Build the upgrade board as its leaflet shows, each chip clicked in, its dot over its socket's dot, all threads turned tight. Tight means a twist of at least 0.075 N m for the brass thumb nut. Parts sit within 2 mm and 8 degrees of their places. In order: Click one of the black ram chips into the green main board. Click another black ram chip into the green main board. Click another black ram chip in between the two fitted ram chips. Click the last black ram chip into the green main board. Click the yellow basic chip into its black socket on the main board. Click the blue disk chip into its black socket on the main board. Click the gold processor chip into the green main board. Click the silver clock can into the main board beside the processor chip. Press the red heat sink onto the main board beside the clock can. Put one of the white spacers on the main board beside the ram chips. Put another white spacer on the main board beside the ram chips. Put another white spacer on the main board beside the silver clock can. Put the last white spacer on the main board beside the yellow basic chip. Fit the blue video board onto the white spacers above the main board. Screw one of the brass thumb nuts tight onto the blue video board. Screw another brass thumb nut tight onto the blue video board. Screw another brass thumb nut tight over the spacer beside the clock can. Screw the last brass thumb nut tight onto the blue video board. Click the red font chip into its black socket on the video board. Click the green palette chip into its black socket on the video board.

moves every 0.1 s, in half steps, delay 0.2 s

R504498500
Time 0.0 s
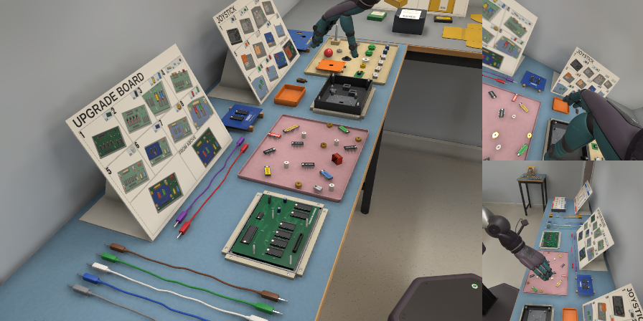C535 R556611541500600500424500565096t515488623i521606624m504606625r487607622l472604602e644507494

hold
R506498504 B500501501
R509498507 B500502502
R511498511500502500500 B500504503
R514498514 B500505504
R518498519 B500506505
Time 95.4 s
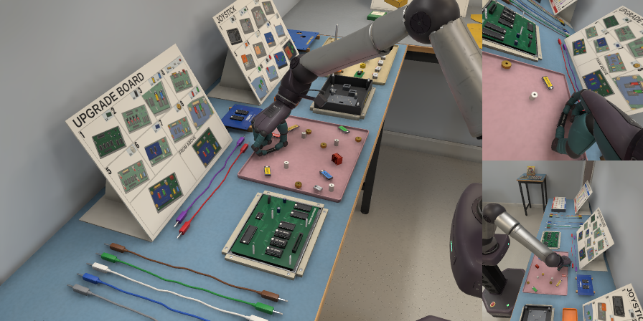C535 R514671510499600500415500447016t518525606i518567608m506544567r490540560l478541554e590572477

R502476498
R502460492500494500500m500500499r499501499
R503450484500486500500
R504450470500476500500
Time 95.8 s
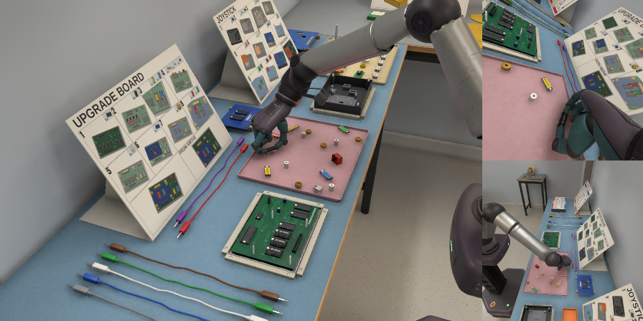C535 R514668509499600500415500447016t517525607i517567608m506545566r490541558l478541553e590571476

R506454460500468500500
R505460452500460500500
R505466448500456500500
R505472446500452500500
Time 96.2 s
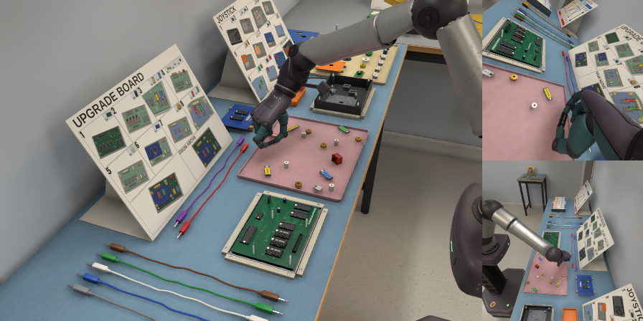C535 R514661504499600500425500434016t517525607i517567608m506544565r490541558l478541553e592568473

R507478443500452500500
R507482443500452500500
R507484443500452500500
R507486443500452498500
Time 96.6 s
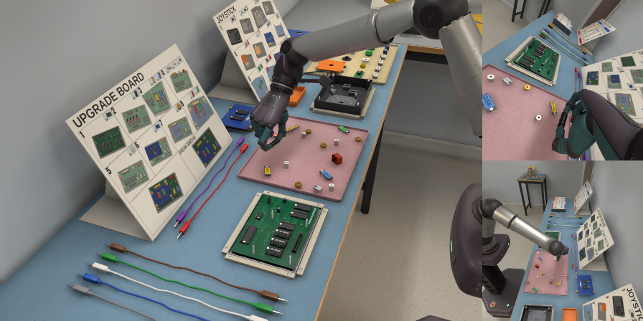C535 R515657494499600500447500415016t517525607i517567608m506544565r490541558l478541553e591568472

R507488443500452498500
R507488443500452500500
R507490443500452500500
R506492441500452500500
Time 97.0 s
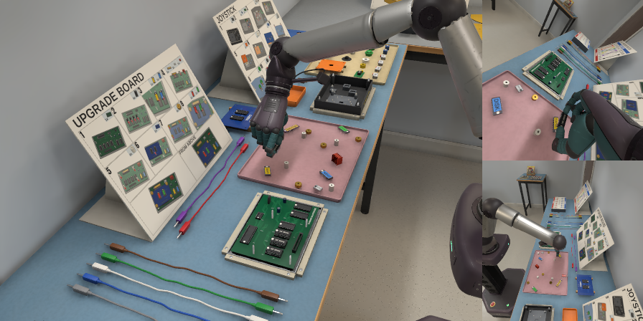C535 R515655486500600500469500405016t517525607i517567608m506544565r490541558l478541553e589568471

R506494441500452500500
R507496443500452500500
R507496443500452500500
R507496443500452498500e475506480
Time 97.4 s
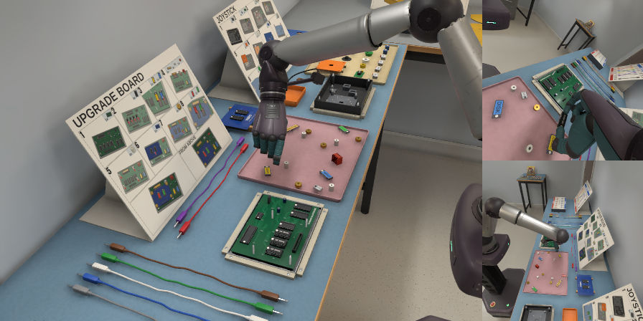C535 R516654476499600501499501400016t517525607i517567608m506544565r490541558l478541553e587569469

R507498443500452498500
R505500444500452500500
R507500443500452500500
R507502443500452500500
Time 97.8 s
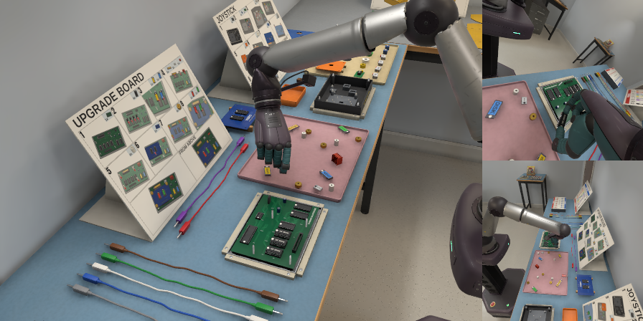C535 R517654468500600501522501403016t517525607i517567608m506544565r490541558l478541553e584569465

R507502443500452498500
R507504443500452500500
R507506443500452500500
R507506443500454500500
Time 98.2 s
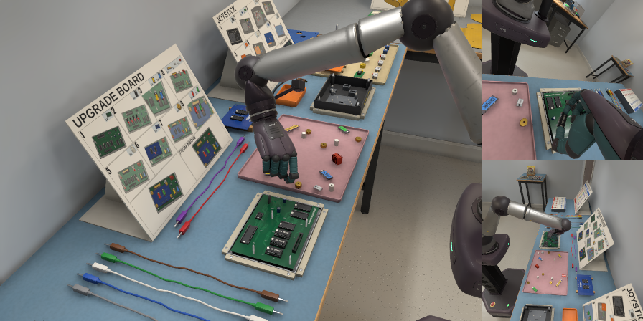C535 R518655457500600501551501414016t517525607i517567608m506544565r490541558l478541553e580570462

R507508443500454500500
R507510445500452500500
R507514445500452500500
R507518443500452498500
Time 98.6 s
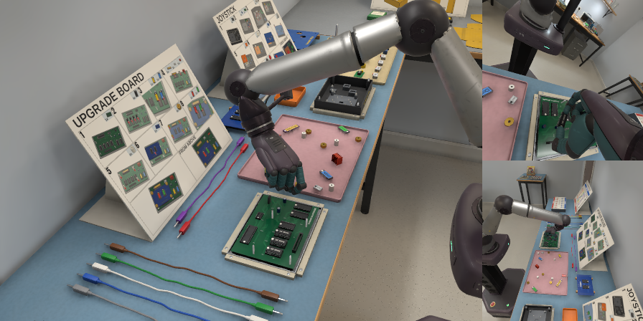C535 R518656448499600501572501430016t517525607i517567608m506544565r490541558l478541553e577571458

R507520443500454498500
R505524448500456500500
R505528456500462500500
R506536466500470500500
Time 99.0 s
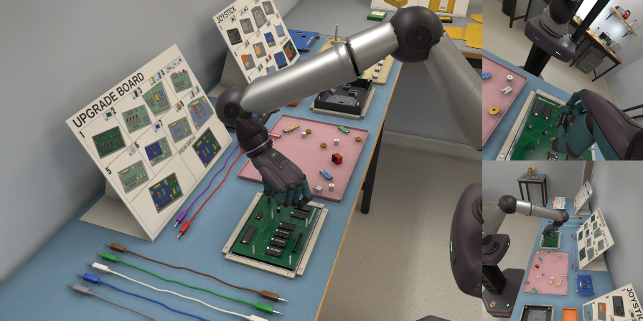C535 R519660439500600501587500451016t517525607i517567608m506544565r490541558l478541553e573573454

R505540478500478500500e481514483
R503534488
R502524496
hold
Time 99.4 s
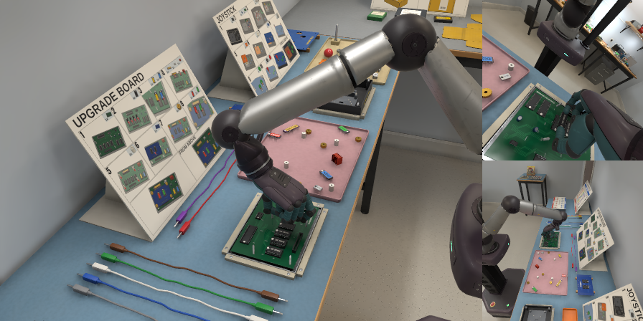C535 R519666435500600501592500462016t517525607i517567608m506544565r490541558l478541553e570575451

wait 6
R504498502
hold
hold
hold
R502500502
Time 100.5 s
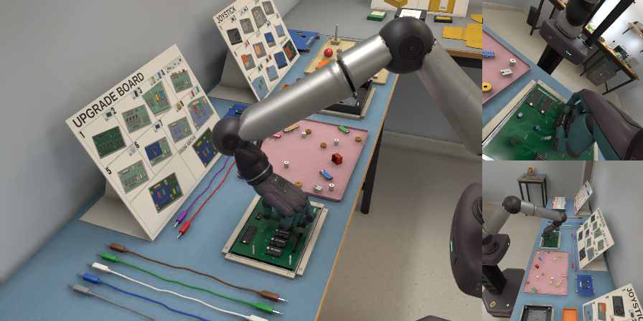C535 R519667435500600501592500462016t517525607i517567608m506544565r490541558l478541553e570575451

R502500502498500500500
R502502502
R504502502
R504504502
hold
R502502502
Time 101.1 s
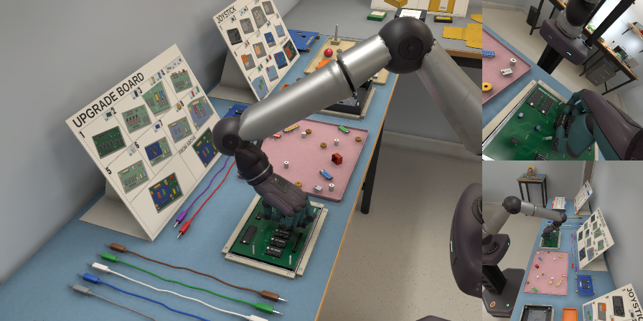C535 R519667435500600500592500462016t517525607i517567608m506544565r490541558l478541553e570576451

R502502500
R502502500
R502502500
hold
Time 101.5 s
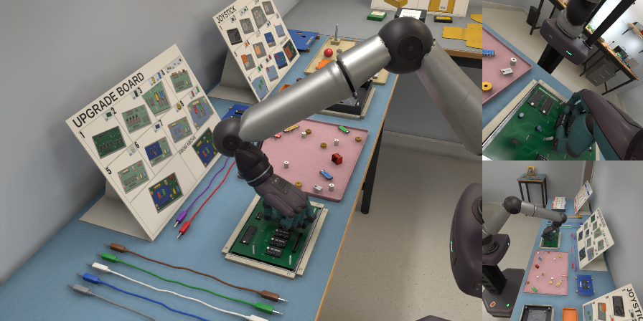C535 R519668435500600500592500462016t517525607i517567608m506544565r490541558l478541553e569576451

hold
hold
Rt499501499i501497499
Ri500499500
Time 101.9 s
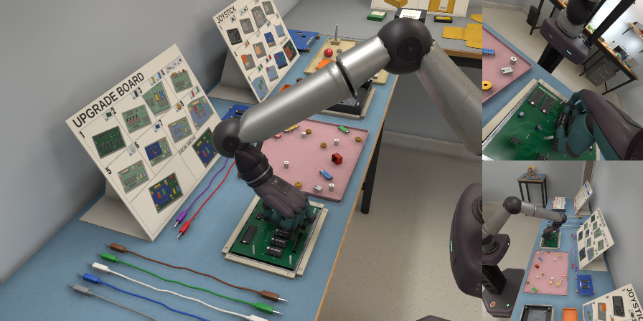C535 R519668435500600500592500462016t517525607i517567608m506544565r490541558l478541553e569576451

Rt500499500i500501500
Rt500496500i499503500
Rt500495501i500504500
Rt500496500
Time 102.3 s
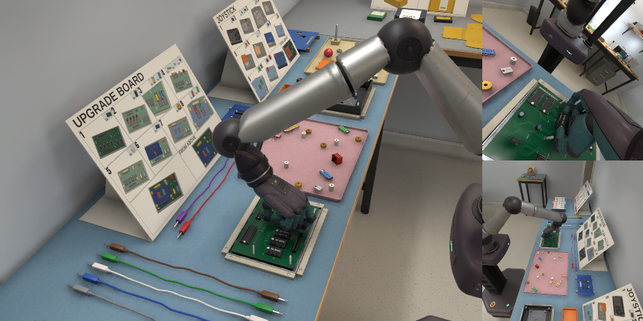C535 R519668435500600500592500462017t517524607i517568608m506544565r490541558l478541553e569576451

Rt500499500i500503500m500500502r500500502l500500502
Rm500499505r500500503l500500503
Rm500499507r500500504l501498505
R502492502r500500504l501498503
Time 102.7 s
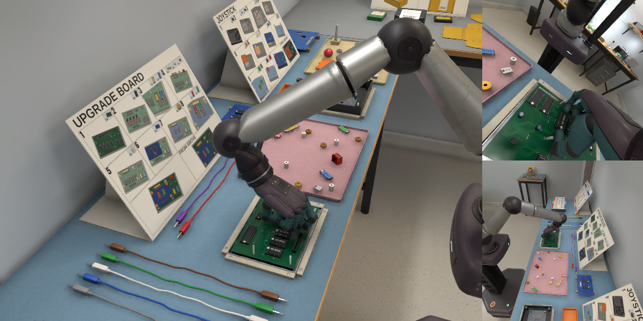C535 R519668435500600500592500462023t517520607i517572608m506544566r490541559l478541554e569576451

R502486502m500500504l501499503
R502482502r500500502
R502484500r500500502l500500502
R502488500m500500501
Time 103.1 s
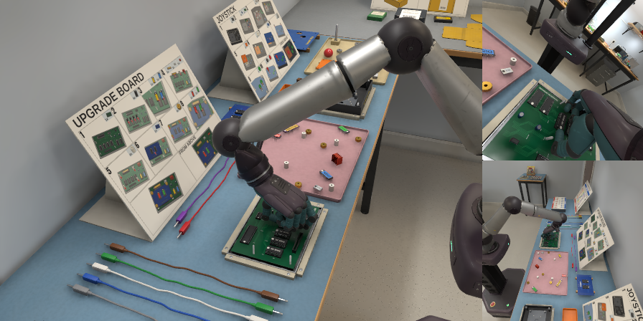C535 R519667435500600500592500462023t517520607i517573608m506543573r490541564l479539558e570575451

hold
R500494500r500499501
Rt500502500i500498500
R498496500t500506500i500495500
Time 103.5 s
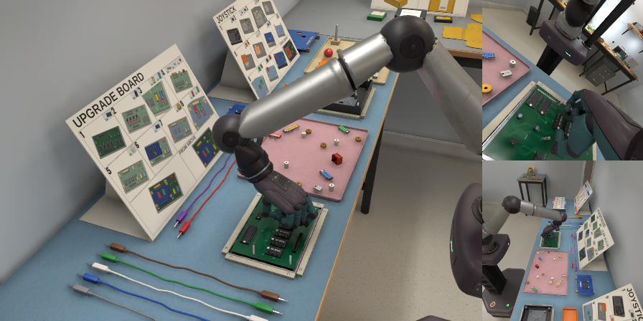C535 R519666435500600500592500462023t517520607i517573608m506543574r490541565l478539560e570575451

Ri500495500
Ri501495500
Ri501495500
Rt501501500i501495500
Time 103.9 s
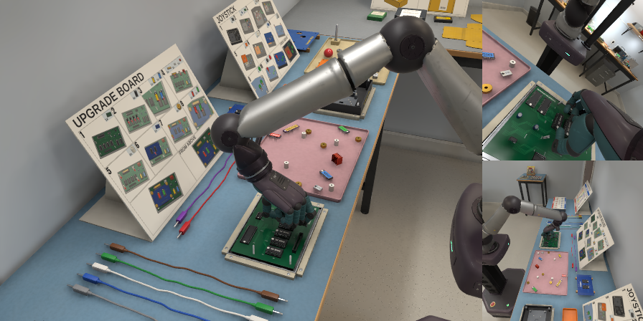C535 R519665435500600500592500462015t517525607i517568608m506543574r490540566l478539560e570575451

Rt501502500i500495500
Rt501503500i500495500
Rt500504500i500495500
Rt500504500i501495500
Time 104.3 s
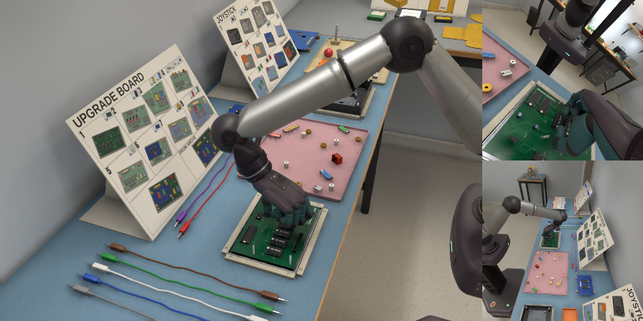C535 R519665435500600500592500462010t518528607i518562608m506543574r490540566l478539560e570575451

Rt500504500i501495500
Rt500504500i501494500
Rt500503499i500495499
Rt500503499i500495499
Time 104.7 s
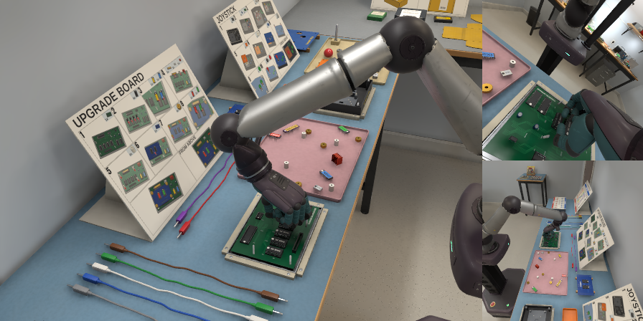C535 R519665435500600500592500462003t517532607i519557608m506543574r490540566l478539560e570575451

Rt500503499
Rt500503500
Rt500504500
R504500502
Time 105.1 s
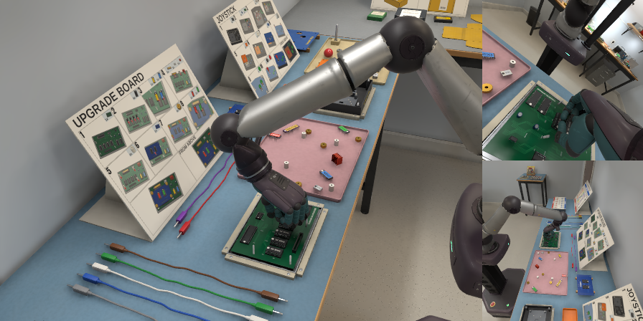C535 R519665435500600500592500462000t518536606i519552608m506543574r490540566l478539560e570575451

R504506502t500504500
R502508502t500505500
R502510500t500501499
R500506500t501502498i501497498m500500498r500500498l501500499
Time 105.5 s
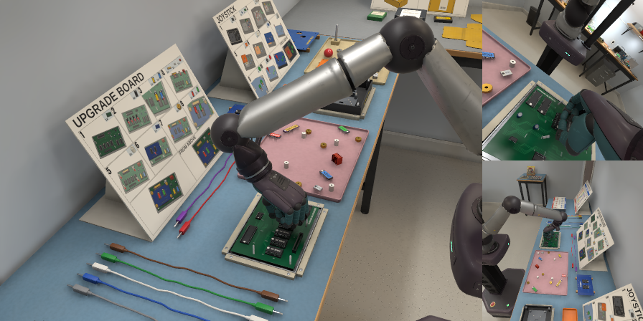C535 R519666435500600500592500462000t517540607i519552608m506543574r490540566l478539560e570575451

R498504498i501496498m500500497r500500497l501500497
R500500498m500500497
R504500496t500502499m500500497r500500497
R508498500m500500497r500501498l500501498
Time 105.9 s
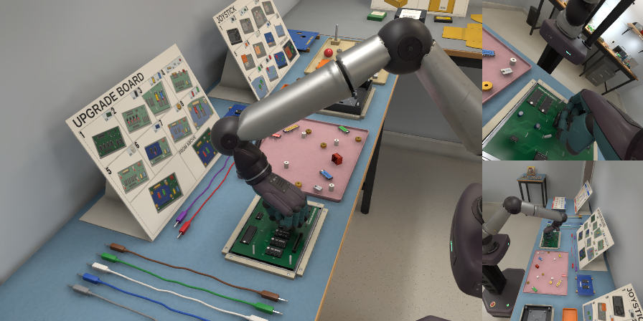C535 R518667435500600500592500462000t518540606i520551607m506543572r490540564l479539558e569576451

R510498503r500501498
R506498508t500503498i500497498
R502500508t501506497i501494497m500501498r500501498l500500498
R498500506t501507497m500500497r500501497l500501498
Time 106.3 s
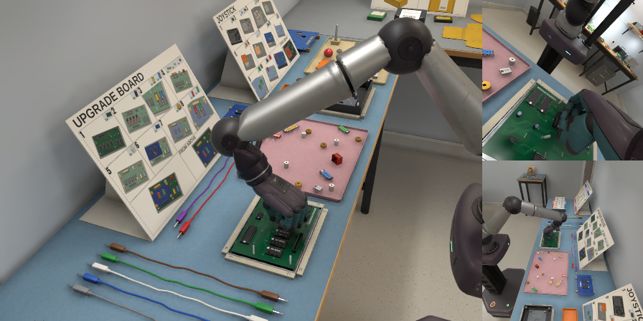C535 R519667435500600500592500462000t518540606i520551607m506543569r490541561l479540556e570576451

R496500502i501494497m500500497l500501498
R496498498m500500497r500501497l500501498
R502498498l500501498
R504502498m500501498r500501498
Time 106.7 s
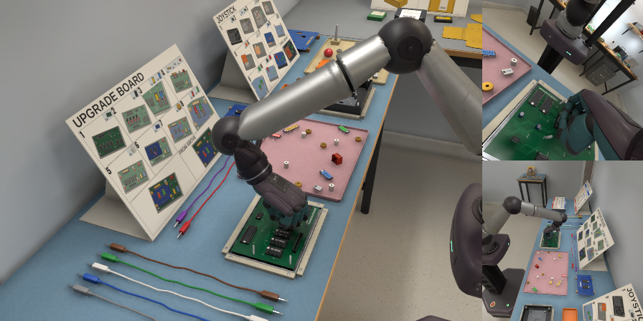C535 R518667436500600500592500462000t517540606i519550607m506544565r490542558l478541553e569576452

R506504500m500501498
R504508500l500500499
R504512500
R504516500
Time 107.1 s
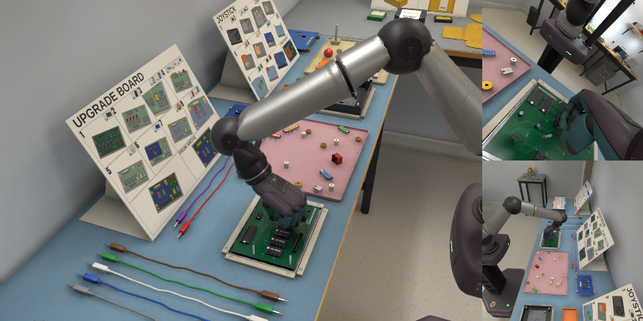C535 R518667435500600500592500462000t517540606i519550607m506545563r490543556l478542552e569576451

R504518500
R504520500
hold
hold
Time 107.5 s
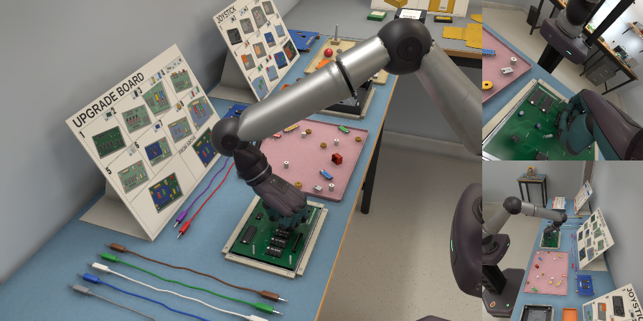C535 R519668435500600500592500462000t517539606i520550606m506545563r490543556l478542551e569576452

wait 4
R502506502
R502494502
R502478504498504502500
R502464508498508502500
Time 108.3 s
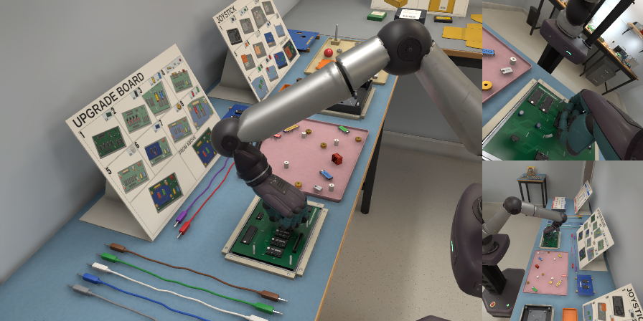C535 R519668435500600500592500462000t518540606i520550607m506545563r490543556l478542551e569576451

R503454514500518502500t500502498i500500498m500500502r500499502l501500501
R501458520500528500500t500494500i499509500m500499504r500497504l501499503
R498466526500538500500t500488501i498515500m500499509r500498508l501497506
R496472530500544500500t500488502i498514501m500499506r500499507l501498507
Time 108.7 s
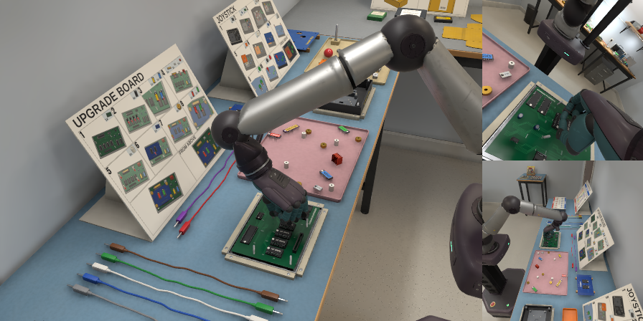C535 R519663436499600500590500457000t517540606i519551607m506545564r490542557l478542551e572574453

R498476532500546500500r500500505l500499505
R498480532500548500500t500497499m500500502
R498482532498548500500t500499499m500500504r500500501l500500502
R498484534498548500500r500500501e521488513
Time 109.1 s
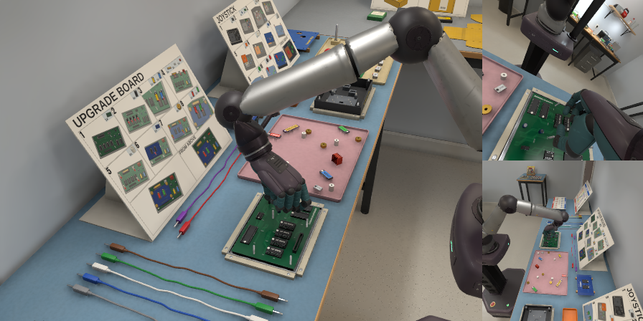C535 R518658441500600500577500437012t517528607i517566608m506544570r490540565l479539558e575572456

R498486534500548500500
R498490534500548500500
R496490532500548500500
R498492534500548500500
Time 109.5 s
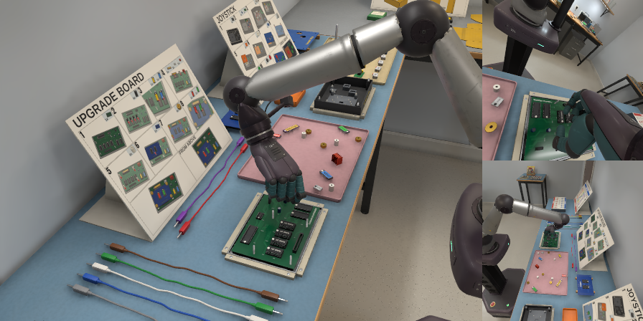C535 R517656446500600500557500418012t517528606i517566608m506543574r490540566l479539560e579569458

R498492532500548500500
R498492534500548500500
R498494532500548500500
R498496534500550500500
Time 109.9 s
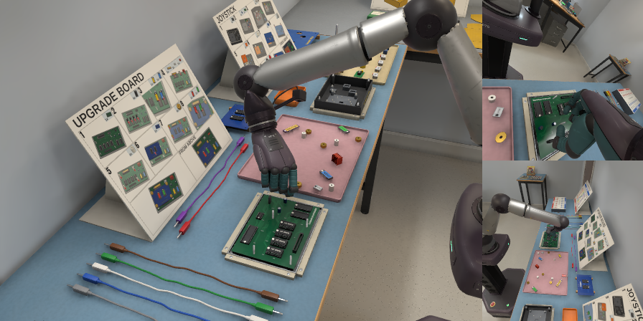C535 R516654452500600500530500405012t517528606i517566608m506543574r490540566l479539560e583567460

R496496532500550500500
R498496532500548502500
R496496532500548502500
R498498532500548502500
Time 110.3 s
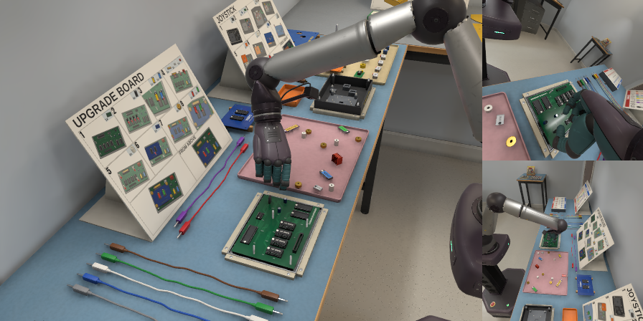C535 R515654457500600500503500400012t517528606i517566608m506543574r490540566l479539560e587565461

R496498532500548500500
R498498532500548500500
R498498534500548500500
R498500532500548500500
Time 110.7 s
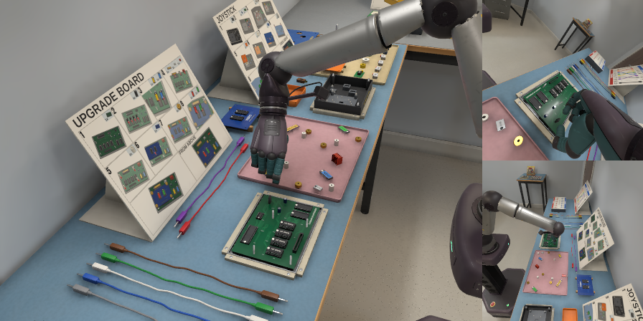C535 R515654462500600500479500402012t517528606i517566608m506543574r490540566l479539560e591563461

R498502532500548500500
R496502532500548500500
R498502532500550502500
R498502532500548502500
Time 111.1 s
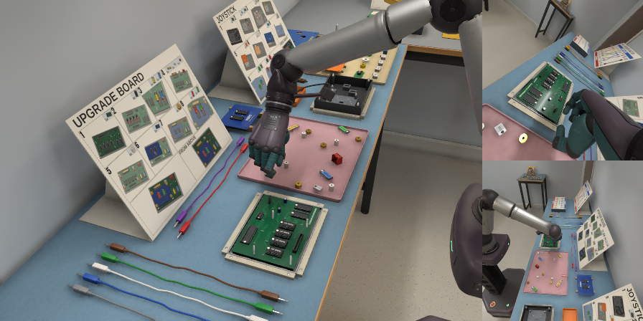C535 R514654468500600500451500413012t517528606i517566608m506543574r490540566l479539560e594561461

R498502532500548500500
R496504532500548500500
R496506532500548500500
R496506532500548500500
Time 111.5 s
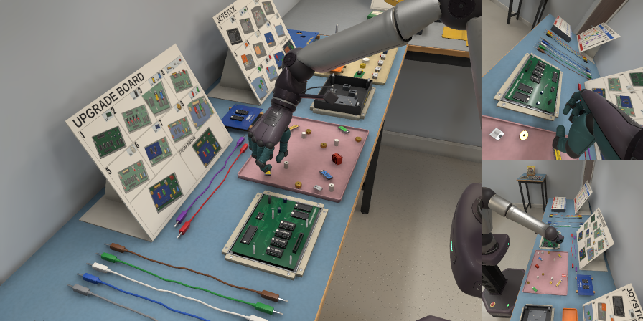C535 R513655473500600500429500429012t517528606i517566608m506543574r490540566l479539560e597559459

R498506532500548500500e507490482
R498508532500550500500
R498510530500548500500
R498512532500548500500
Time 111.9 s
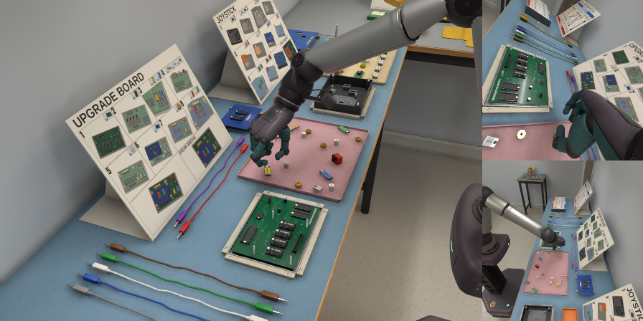C535 R512656478500600499415500448012t517528606i517566608m506543574r490540566l479539560e598557457

R498516532502548500500
R496518532502548502500
R498522528502546500500
R498526528500540500500
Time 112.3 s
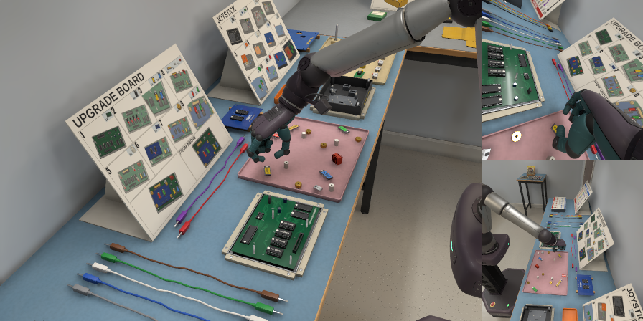C535 R511659483500600499403500476012t517528606i517566608m506543574r490540566l479539560e598556455

R499530520500532500500
R499534516500524500500
R500532508
R500524504
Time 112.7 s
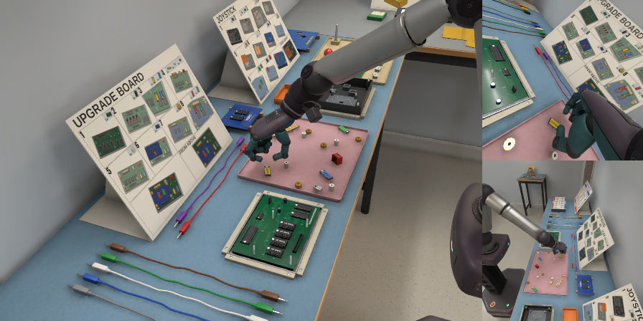C535 R511663487500600499400500495012t517528606i517566608m506543574r490540566l479539560e597557454

R502514502
hold
hold
hold
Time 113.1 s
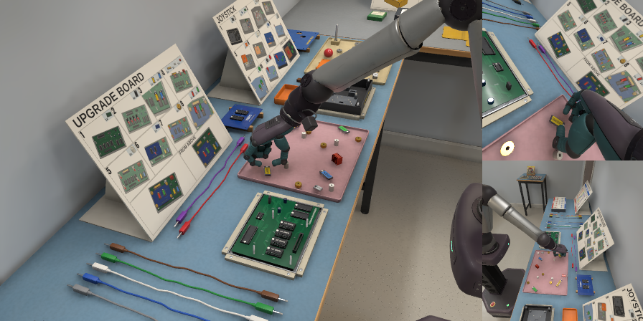C535 R511667488500600499400500499012t517528606i517566608m506543574r490540566l479539560e595558456

hold
R502504500
R502508500502498502500
R504512500
R504512500
